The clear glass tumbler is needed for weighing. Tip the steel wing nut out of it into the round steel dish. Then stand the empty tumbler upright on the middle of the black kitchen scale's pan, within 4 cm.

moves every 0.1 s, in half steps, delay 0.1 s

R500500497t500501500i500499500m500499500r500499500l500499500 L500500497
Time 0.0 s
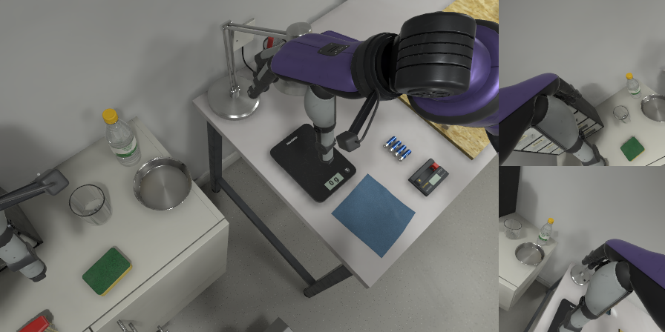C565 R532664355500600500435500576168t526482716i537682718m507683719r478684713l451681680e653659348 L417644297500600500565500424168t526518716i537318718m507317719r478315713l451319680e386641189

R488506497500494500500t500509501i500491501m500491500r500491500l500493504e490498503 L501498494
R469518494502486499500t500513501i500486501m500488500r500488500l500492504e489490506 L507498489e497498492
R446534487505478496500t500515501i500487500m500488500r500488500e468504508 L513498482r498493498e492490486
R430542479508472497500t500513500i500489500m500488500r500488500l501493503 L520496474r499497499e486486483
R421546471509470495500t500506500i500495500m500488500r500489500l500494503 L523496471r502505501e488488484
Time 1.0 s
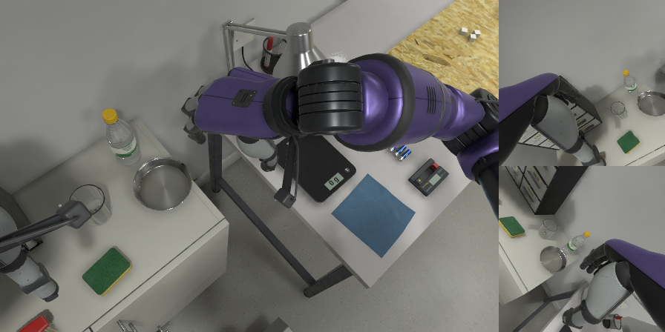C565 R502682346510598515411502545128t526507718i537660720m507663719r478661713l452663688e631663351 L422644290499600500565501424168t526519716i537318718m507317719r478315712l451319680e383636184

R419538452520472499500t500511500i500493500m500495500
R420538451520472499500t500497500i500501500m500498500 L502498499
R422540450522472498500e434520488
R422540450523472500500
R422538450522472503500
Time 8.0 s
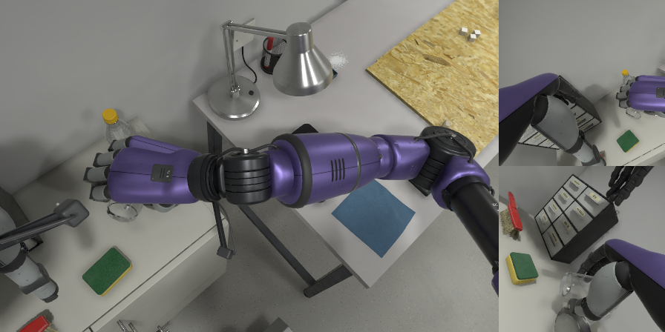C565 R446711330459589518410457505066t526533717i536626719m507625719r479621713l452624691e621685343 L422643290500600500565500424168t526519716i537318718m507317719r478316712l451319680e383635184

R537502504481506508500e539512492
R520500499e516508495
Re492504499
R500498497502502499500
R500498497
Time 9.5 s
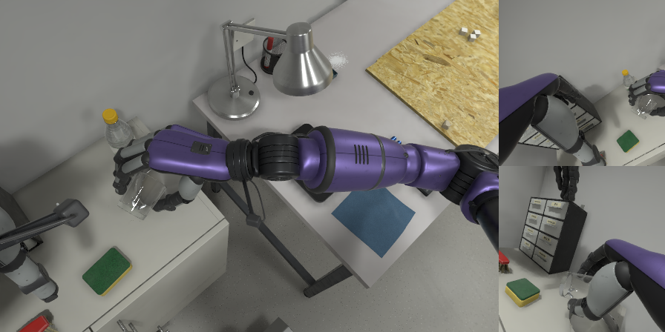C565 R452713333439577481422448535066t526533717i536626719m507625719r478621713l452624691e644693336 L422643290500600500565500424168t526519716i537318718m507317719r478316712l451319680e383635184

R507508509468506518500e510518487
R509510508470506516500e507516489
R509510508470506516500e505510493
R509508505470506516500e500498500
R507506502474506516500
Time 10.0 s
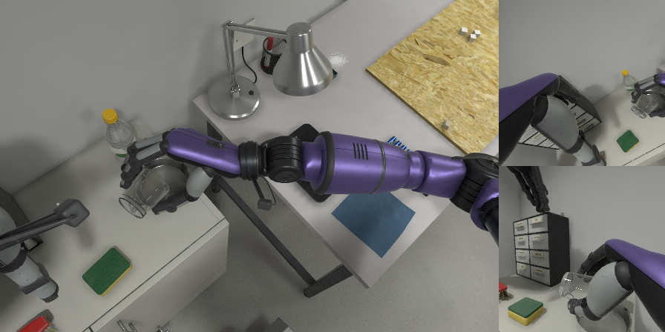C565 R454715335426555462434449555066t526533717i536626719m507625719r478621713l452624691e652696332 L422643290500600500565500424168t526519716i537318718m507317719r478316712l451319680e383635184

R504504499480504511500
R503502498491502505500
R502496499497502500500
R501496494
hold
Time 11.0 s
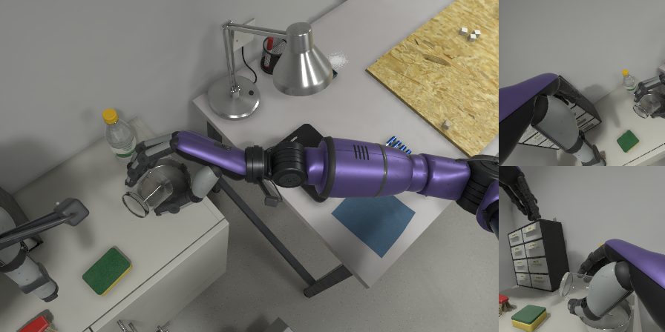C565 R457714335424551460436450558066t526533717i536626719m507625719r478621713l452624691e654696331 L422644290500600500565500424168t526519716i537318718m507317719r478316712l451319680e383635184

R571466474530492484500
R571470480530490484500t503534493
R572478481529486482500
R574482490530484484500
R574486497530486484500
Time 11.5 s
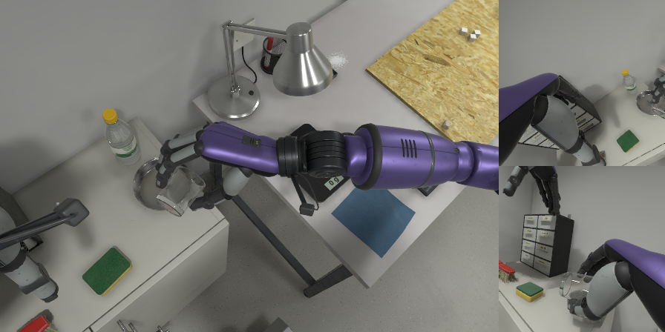C565 R477708333435572475426446540066t526533717i536626719m507625719r478621713l452624691e671684332 L422643290500600500565500424168t526519716i537318718m507317719r478316712l451319680e383635184

R574490503530488484500
R572496507529486482500
R571502512529486482500
R572502517529488485500
R573504518532490485500
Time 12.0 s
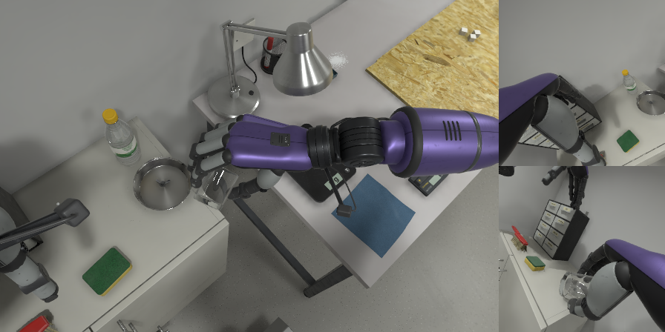C565 R499708338449586495415450514066t526533717i536626719m507625719r478621713l452624691e688657333 L422644290500600500565500424168t526519716i537318718m507317719r478316712l451319680e383635184

R573508521532490485500
R571512525532490485500
R570516526530488486500
R571518528530490486500
R571520531533490487500
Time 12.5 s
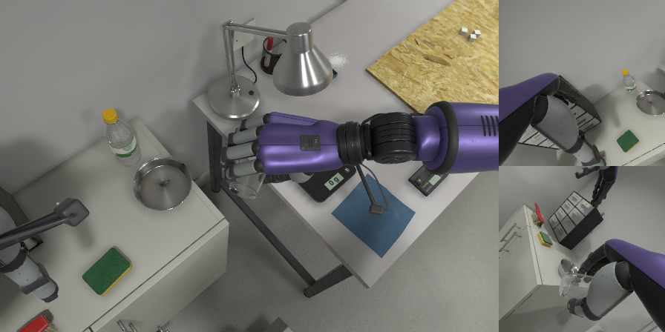C565 R516712346456589516410457493066t527533717i536626719m507625719r478621713l452624691e698646328 L422643290500600500565500424168t526519716i537318718m507317719r478316712l451319680e383635184

R571520531533490487500
R570524534531490488500
R570530536533490489500
R570532536533490489500
R570532536533490489500
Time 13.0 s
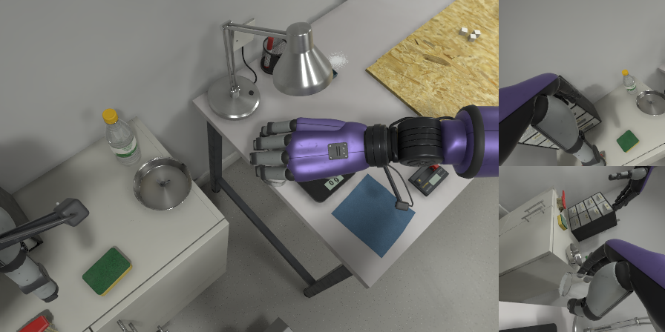C565 R535718356460582540409470471066t527533717i536626719m507625719r478621713l452624691e710635319 L423643290500600500565500424168t526519716i537318718m507317719r478316712l451319680e383635184

R567534536531490491500
R565538537532490492500
R565542537532490492500
R560542534532490492500
R555544530531490494500
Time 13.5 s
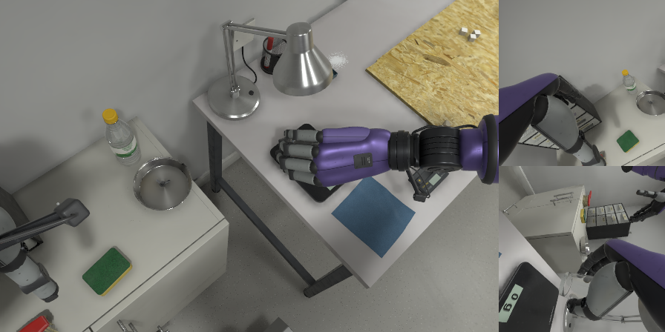C565 R552726368457568560413485454066t527533717i536626719m507625719r478621713l452624691e717625312 L423643290500600500565500424168t526519716i537318718m507317719r478316712l451319680e383635184

R550542527526490494500
R541540523522492495500
R530534515518492496500
R519526508513494494500t500534493i500482497
R511516501506498495500
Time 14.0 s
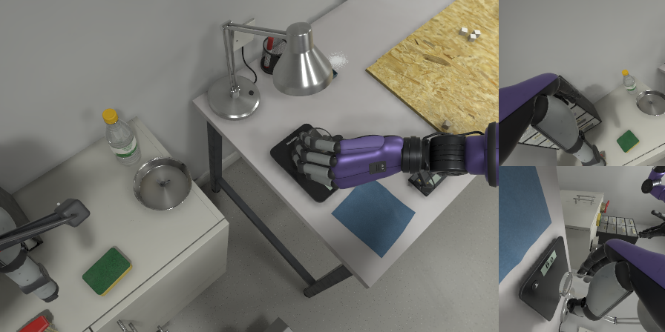C565 R563735377450553569418498443066t527533717i536626719m507625719r478621713l452624691e718623310 L422643290500600500565500424168t526519716i537318718m507317719r478316712l451319680e383635184

hold
hold
hold
hold
hold
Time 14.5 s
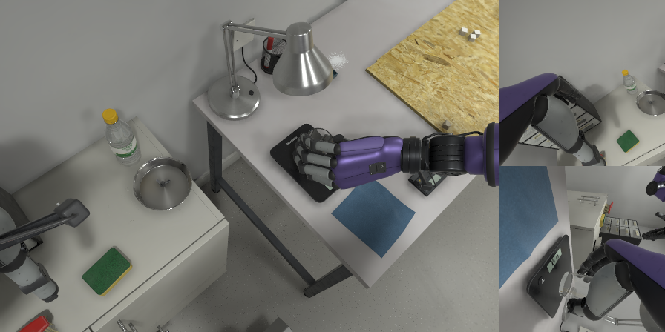C565 R564737377451553569418500443066t527533717i537626720m507625719r478621713l452624691e718623310 L422643290500600500565500424168t526519716i537318718m507317719r478316712l451319680e383635184

R501500492
R501504492498500497500
R501508492495500497500
R501508492493500495500
R503510490495500497500
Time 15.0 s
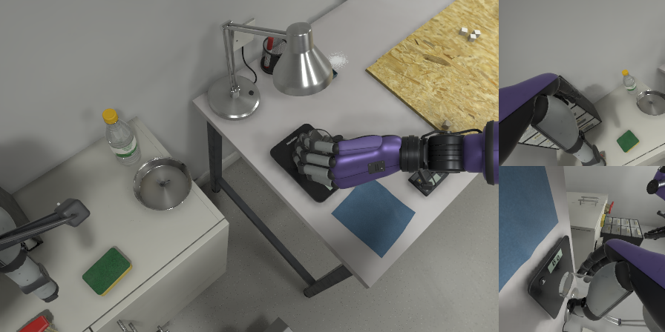C565 R564738377452556568418500443066t527533717i537626720m507625719r478621713l452624691e717623311 L422643290500600500565500424168t526519716i537318718m507317719r478316712l451319680e383635184

R504510492
R503510490
R504512489500500500500
R504500489 L500498497
hold
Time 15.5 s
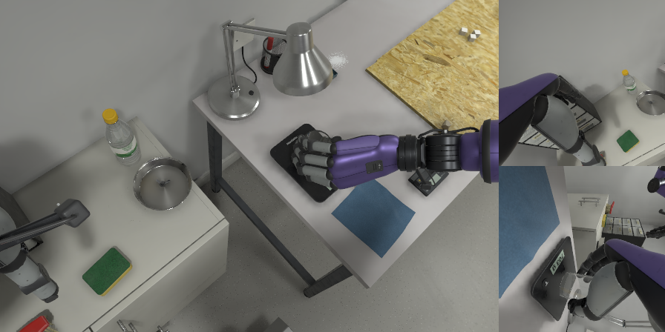C565 R564740377453558566418500443066t525533717i537626720m507625719r478621713l452624691e716623312 L423643290500600500565500424168t526519716i537318718m507317719r478316712l451319680e383635184

hold
R503500490501500502500
hold
L503498498
R505502491t502528495i499485497m501491497
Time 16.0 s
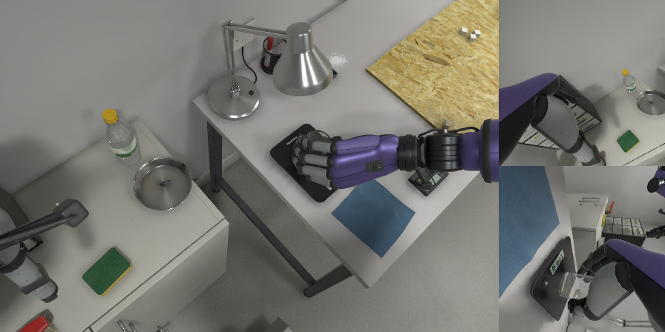C565 R564740377453558566418500443066t526533717i537626720m507625719r478621713l452624691e716623312 L422643290500600500565500424168t526519716i537318718m507317719r478316712l451319680e383635184

R505500491t501512499i500494499m500496499r500498500
Rt500499500i500501500m500501500r500501500l500501500
R504500489t500498500i500502500m500502500r500502500l500502500
Rt500498500i500503500m500503500r500504500l500504500
R506498488t500497500i500504500m500504500r500504500l500505500
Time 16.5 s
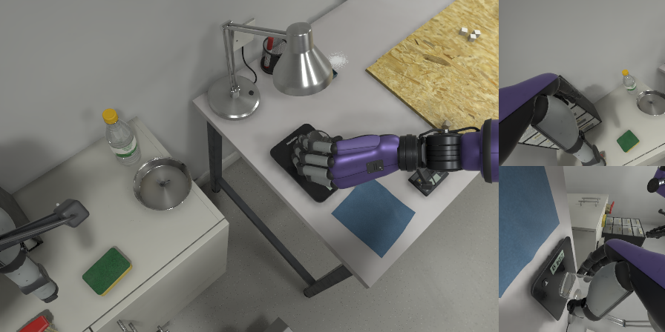C565 R564740377453558566418500443071t526530718i537628720m507627720r478623713l452626691e716623312 L422644290500600500565500424168t526519716i537318718m507317719r478316712l451319680e383635184

R504496486t500491500i500511500m500511500r500516500l500515500
R508488481t500485500i500517500m500518500r500519500l501518500
R511480476t500487500i500517500m500517500r500519500l501517500
R518466468r500513500
R523454461l500504500
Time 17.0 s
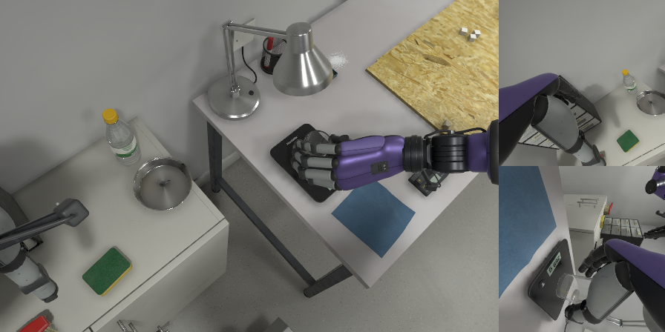C565 R566736374453558566418500443106t526515718i537648720m507647720r478646713l453648691e718620310 L422644290500600500565500424168t526519716i537318718m507317719r478316712l451319680e383635184

R526444456l499505500
R530438451
R531436449
R531436449
R528444455
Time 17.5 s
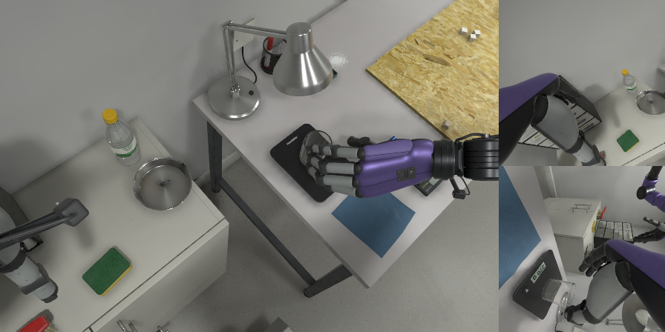C565 R574718362453558567418500443109t526514718i537650720m507649720r478651713l452654691e725601294 L422643290500600500565500424168t526519716i537318718m507317719r478316712l451319680e383635184

R524452463
R514472476
R507492489
hold
R502502499500500500500
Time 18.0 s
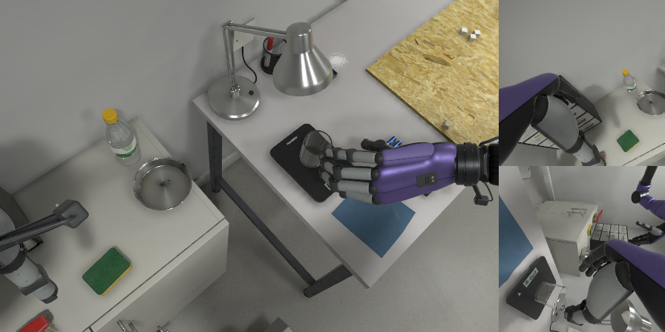C565 R578712357453558567418500443109t526514718i537650720m507649720r478651713l452654691e726592288 L422644290500600500565500424168t526519716i537318718m507317719r478316712l451319680e383635184

hold
hold
hold
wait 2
R503500498
hold
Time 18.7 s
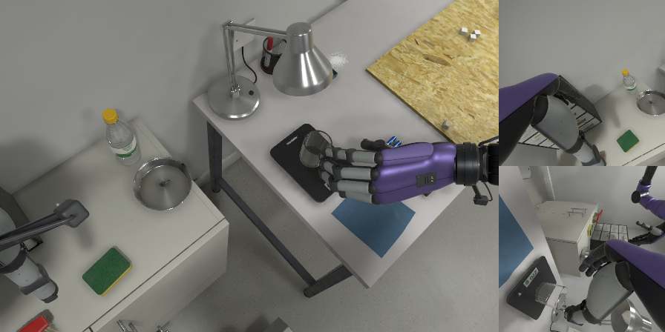C565 R578712357453558567418500443109t526514718i537650720m507649720r478651713l452654691e726593288 L422643290500600500565500424168t526519716i537318718m507317719r478316712l451319680e383635184

hold
hold
hold
hold
hold
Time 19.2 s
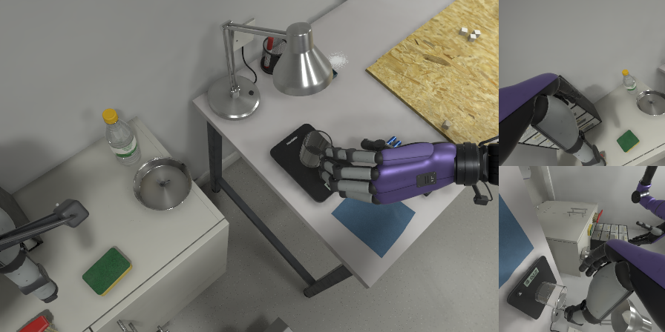C565 R578712357453558567418500443109t526514718i537650720m507649720r478651713l452654691e726593288 L422643290500600500565500424168t526519716i537318718m507317719r478316712l451319680e383635184

hold
hold
hold
hold
hold
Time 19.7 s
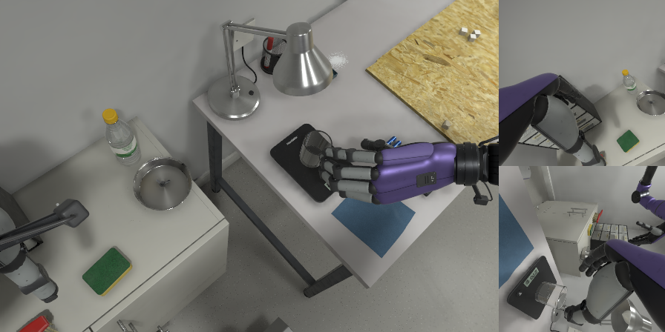C565 R578712357453558567418500443109t526514718i537650720m507649720r478651713l452654691e726593288 L422643290500600500565500424168t526519716i537318718m507317719r478316712l451319680e383635184

done
